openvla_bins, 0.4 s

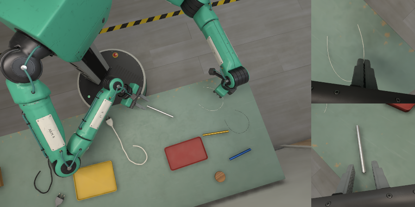R -53 3 973, 63 41 66, -41 90 -17, 34. L 318 -63 977, -3 20 98, 69 -71 16, 1. Camera 1824, 0 -18 -98

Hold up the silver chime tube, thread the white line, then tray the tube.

128 128 128 128 128 128 78 126 126 102 118 110 84 11
